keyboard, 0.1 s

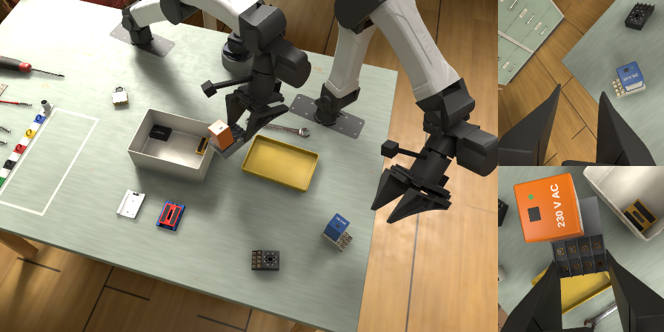R -16 773 521, -16 90 -40, -64 21 74, 55. L 268 737 311, -43 63 -65, -33 56 76, 47. Camera 904, 1 87 49, 100 -1 0

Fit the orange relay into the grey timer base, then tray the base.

R> d14 f10 w3 q6 j3 x10
